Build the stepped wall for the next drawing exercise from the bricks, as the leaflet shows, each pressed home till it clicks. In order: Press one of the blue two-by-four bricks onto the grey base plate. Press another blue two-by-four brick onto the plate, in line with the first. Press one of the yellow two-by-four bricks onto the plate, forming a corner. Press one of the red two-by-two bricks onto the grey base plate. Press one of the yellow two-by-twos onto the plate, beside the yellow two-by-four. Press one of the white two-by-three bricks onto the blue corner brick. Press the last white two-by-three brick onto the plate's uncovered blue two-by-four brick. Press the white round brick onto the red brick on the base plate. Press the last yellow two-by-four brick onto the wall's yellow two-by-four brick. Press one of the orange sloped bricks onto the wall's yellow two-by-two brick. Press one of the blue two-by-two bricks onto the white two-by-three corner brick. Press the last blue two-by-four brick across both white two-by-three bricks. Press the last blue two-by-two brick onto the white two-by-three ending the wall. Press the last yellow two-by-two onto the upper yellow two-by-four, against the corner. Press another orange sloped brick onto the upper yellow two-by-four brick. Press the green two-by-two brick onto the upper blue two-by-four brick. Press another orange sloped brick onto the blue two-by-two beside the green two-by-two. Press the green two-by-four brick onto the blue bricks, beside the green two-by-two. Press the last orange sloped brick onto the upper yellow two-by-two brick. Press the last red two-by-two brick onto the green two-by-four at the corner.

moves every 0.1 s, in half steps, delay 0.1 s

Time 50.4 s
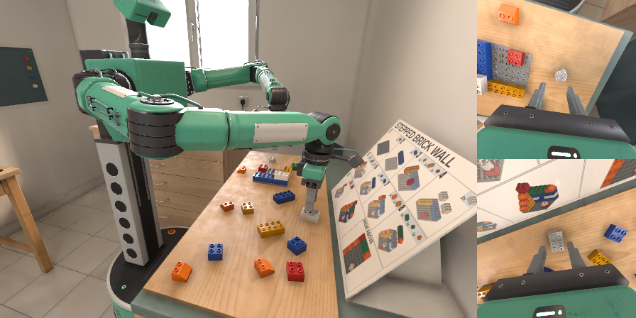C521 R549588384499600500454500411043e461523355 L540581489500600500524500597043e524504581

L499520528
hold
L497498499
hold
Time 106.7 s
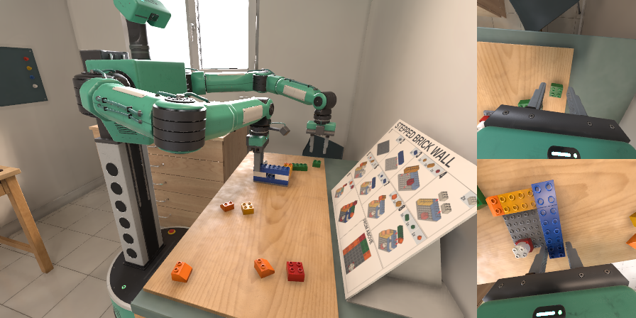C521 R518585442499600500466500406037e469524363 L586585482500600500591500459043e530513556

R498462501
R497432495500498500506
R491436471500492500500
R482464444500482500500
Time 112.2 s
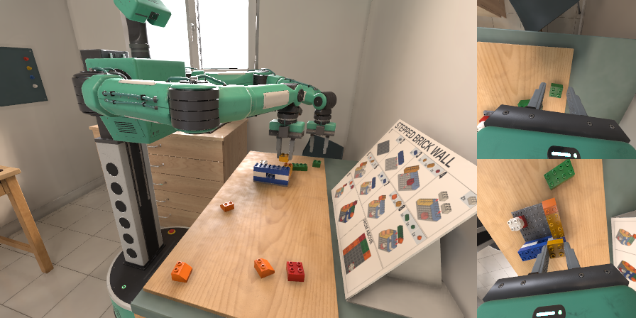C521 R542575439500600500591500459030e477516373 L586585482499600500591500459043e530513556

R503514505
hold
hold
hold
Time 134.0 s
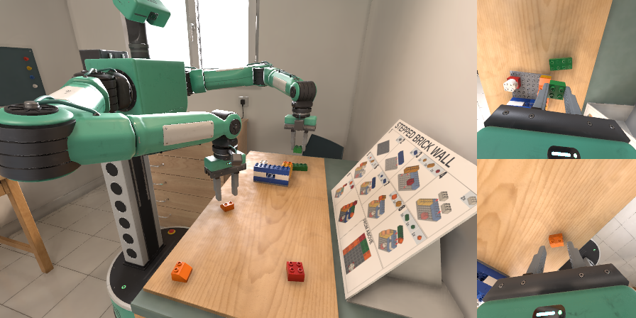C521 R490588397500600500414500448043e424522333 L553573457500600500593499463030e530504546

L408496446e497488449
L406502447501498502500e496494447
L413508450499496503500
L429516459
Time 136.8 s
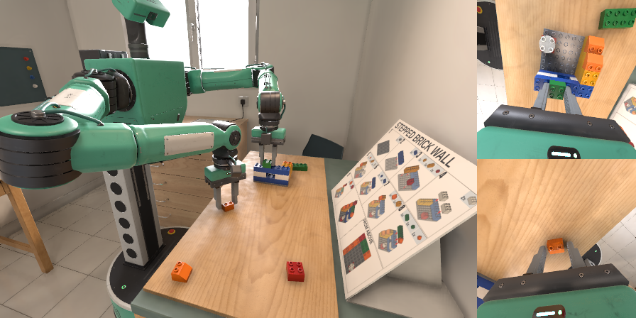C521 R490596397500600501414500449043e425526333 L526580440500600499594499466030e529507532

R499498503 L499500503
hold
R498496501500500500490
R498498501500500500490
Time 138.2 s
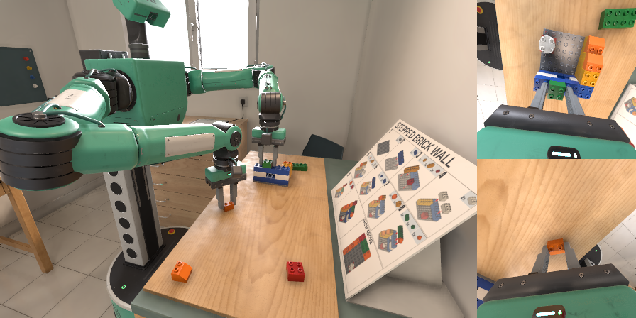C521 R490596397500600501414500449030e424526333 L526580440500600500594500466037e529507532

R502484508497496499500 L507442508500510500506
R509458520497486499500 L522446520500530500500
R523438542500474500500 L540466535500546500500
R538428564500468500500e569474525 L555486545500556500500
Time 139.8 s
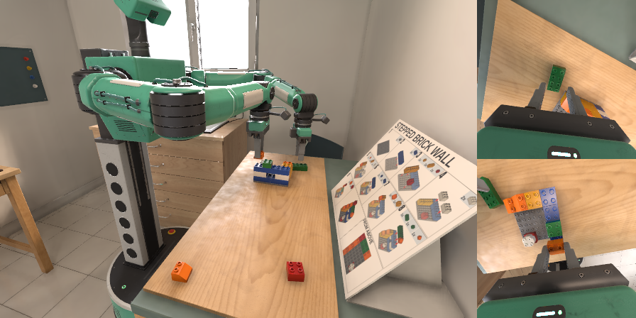C521 R518574442500600500467500406030e469518363 L563587467499600500489500401043e531514553

R497498499500500500500 L498500501500504500500
hold
hold
hold
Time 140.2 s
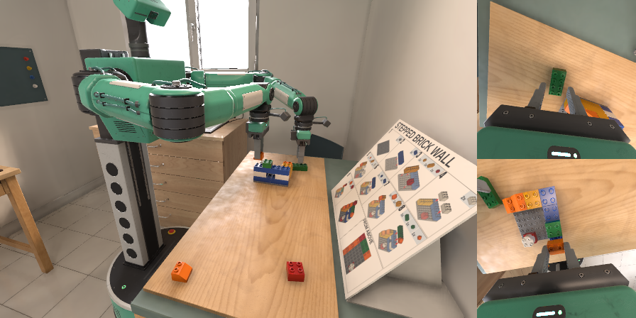C521 R518574442500600500467500406030e469518363 L563588467499600500486500401043e531514553

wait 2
R497498499 L499498498
hold
L497498499
hold
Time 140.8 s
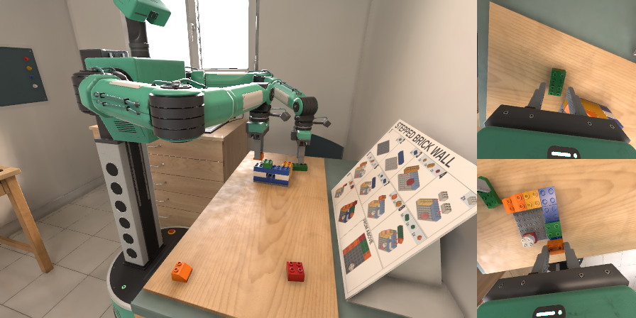C521 R518574442500600500467500406030e469518363 L563588467499600500486500401043e531514553

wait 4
R498502501
R498508501500502500500
R498516501
R498520501
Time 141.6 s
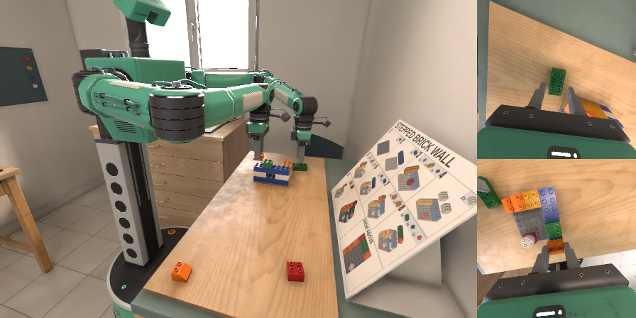C521 R518574442500600500466500406030e469518363 L563588467499600500486500401043e531514553

R500518500
R500512500e500504500
R500508500e500502500
R498504501e500502500
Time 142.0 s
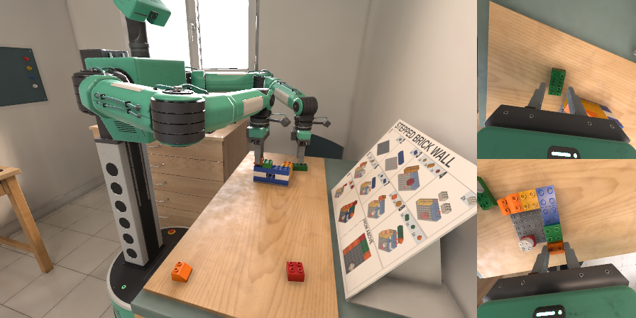C521 R519578442500600500466500406030e469520363 L563588467499600500486500401043e531514553

R497506502e500506500
R498506501e500506500 L497500499
R498510501e500508500 L498510501
R498516501e500512500 L500522500500498500500
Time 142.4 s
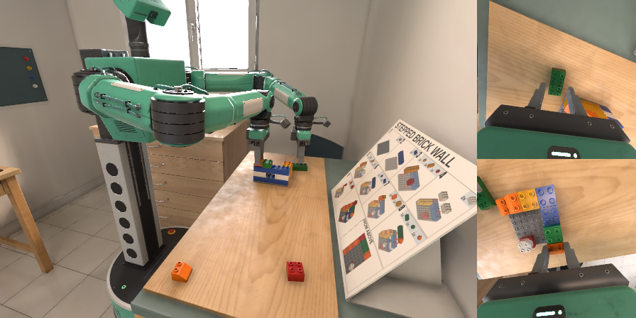C521 R518579442500600500466500406030e469520363 L563588467499600500486500401043e531515553

R498518501e500512500 L500532500
R498518501e500508500 L500534500
L500526500
R497516499 L500518500500500500460
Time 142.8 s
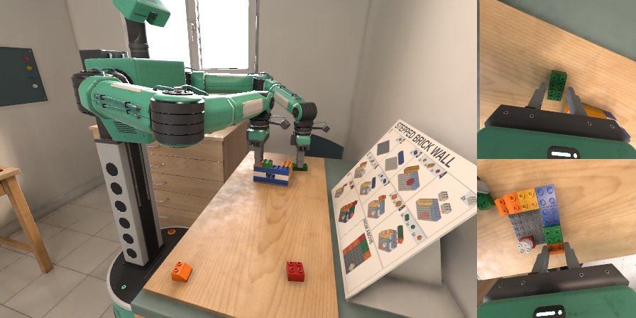C521 R518580442500600500466500406030e469520363 L563595467499600500487500401043e531519552

R497510499 L500506500500500500460
R497504499 L500500500499500498467
R498502501
hold
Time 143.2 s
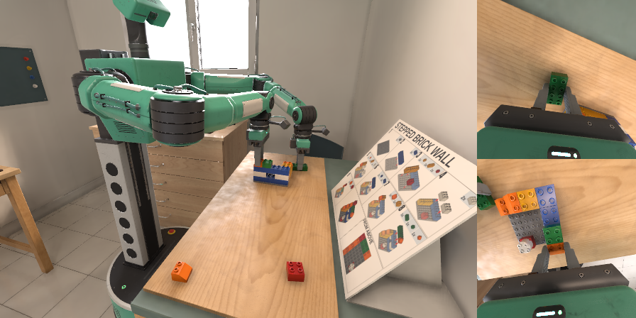C521 R518580442500600500466500406030e469520363 L563596467500600500487500401030e530519552

hold
L498500501
hold
L498500501500500500500
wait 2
R497502499500500500510
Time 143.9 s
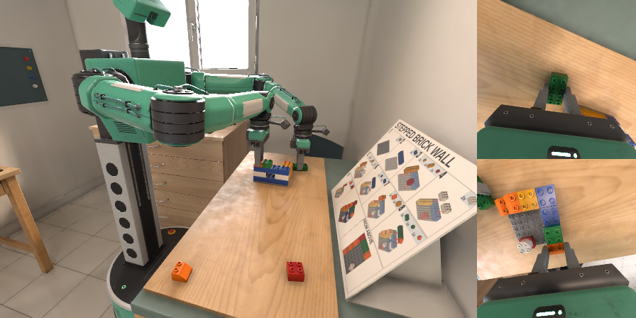C521 R518580442500600500466500406030e469520363 L563596467499600500487500401030e531519552

R497502499500500500507
hold
R498498501
R498478501 L498476501
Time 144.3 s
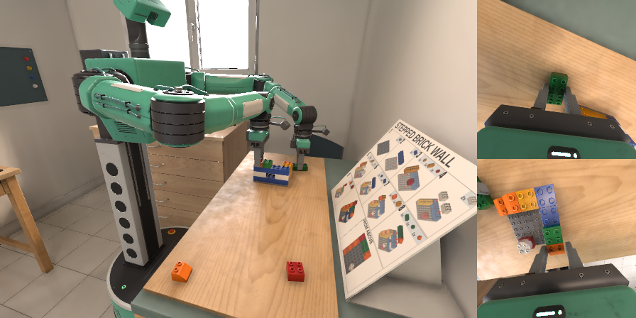C521 R518581442500600500466500406037e469520363 L563596467499600500487500401030e531519552

R498442501 L498434501e502466503
R488430484500498500506 L494402497500502500500e499448503
R474450453 L486396492500508500500
R462478423500498500500 L473408472500512500500
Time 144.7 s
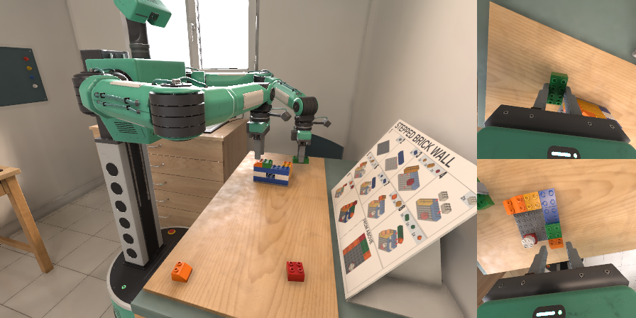C521 R517571439500600500467500406043e466515359 L563582466500600499486499401030e530510553

R457494407500496500500 L457420448502512499500
R453504400 L442440429502512499500
R451508399500496500500 L432462419500514500500e498478430
R451510404500496500500 L427486415500514500500
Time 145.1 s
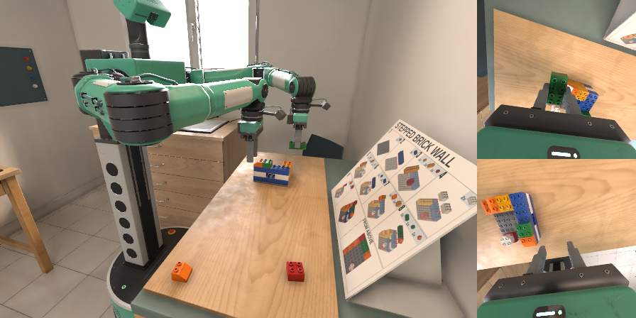C521 R508570420500600500468500405043e449516345 L554568455500600500477500403030e530504544

R453510403498496501500 L424502414500514500500
R453512405498496501500 L436518426498512501500
R453512405498496501500e405502457 L454530446498510501500
R453514407500496500500e404500464 L472528470500506500500
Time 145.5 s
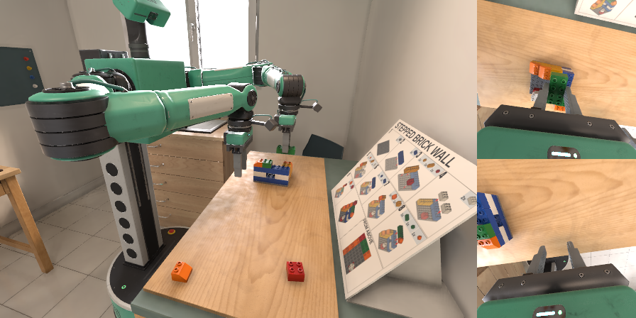C521 R499572399500600500472500404043e429517334 L540569438500600500468500405030e529506530

R453512405500496500500e403502470 L487520489
R453514405498496501500e406500475
R453514405498496501500
R454516406500496500500
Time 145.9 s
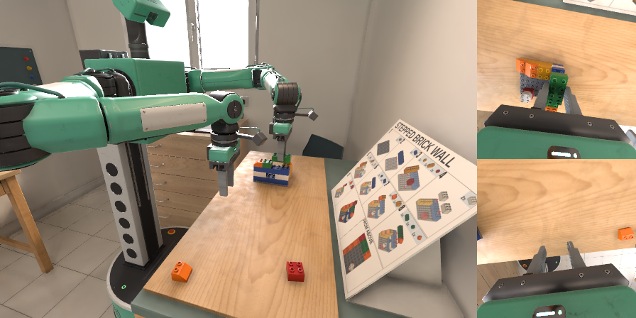C521 R490575381500600500474500403043e413517330 L537573435500600500466500406030e529507528

R453518405500496500500 L497500504
R453520405498496501500
R454520406498496501500
R454522409
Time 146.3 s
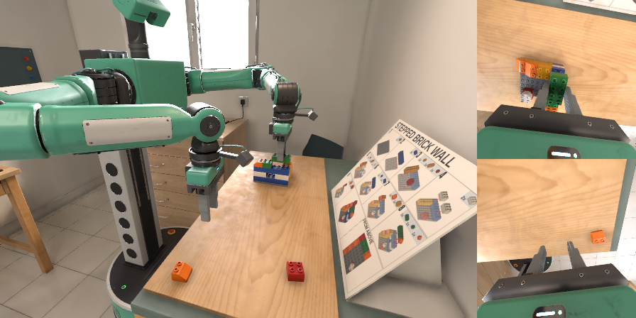C521 R481580361500600501477500403043e394517328 L537573435500600500466500406030e529507528

R453524407500496500500
R460526419499496498500 L499498503
R469528437
R481522462498498501500
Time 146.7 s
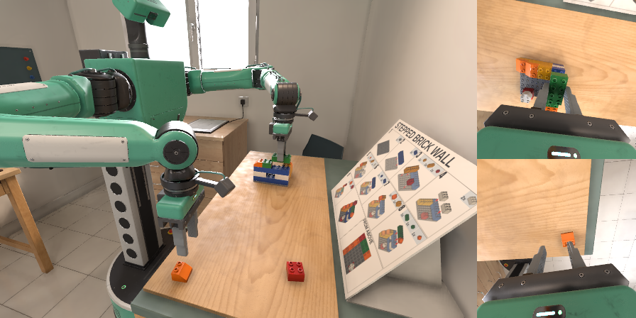C521 R471586340500600501480501402043e379517329 L537573435500600500466500406030e529508528

R492510486
hold
hold
hold
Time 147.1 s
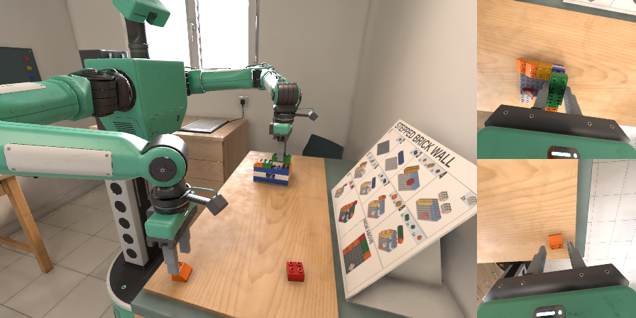C521 R469588337499600500481500402043e378517329 L537573435500600500466500406030e529508528

hold
hold
R500498504 L500498504
hold
hold
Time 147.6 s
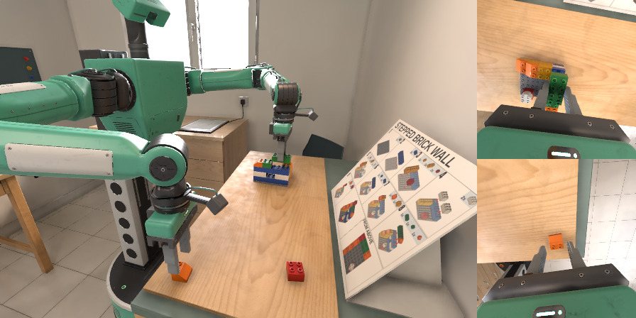C521 R469588337499600500481500402043e378517329 L537573435500600500466500406030e529508528

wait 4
L498502501498500501500
L498506501
L497516502e500508496
L497522504e500508491
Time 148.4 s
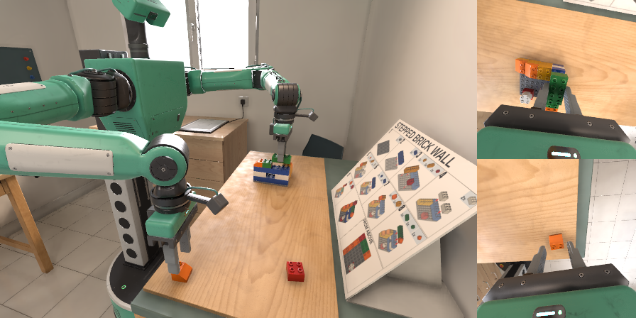C521 R469588337499600500481500402043e378517329 L537574435499600500466499406030e529508528

L497520502
L497512502
L497506504
L497504504
